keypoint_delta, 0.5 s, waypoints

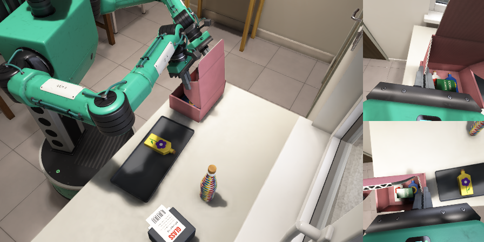R 40 742 762, 31 93 -19, -49 -1 -87, 2. L 149 769 938, 62 63 -47, -62 1 -79, 3. Base. Camera 1651, 1 78 62, 100 -2 0

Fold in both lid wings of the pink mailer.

R436564552574440448565441443 L454584514550405488550407498 B500500500
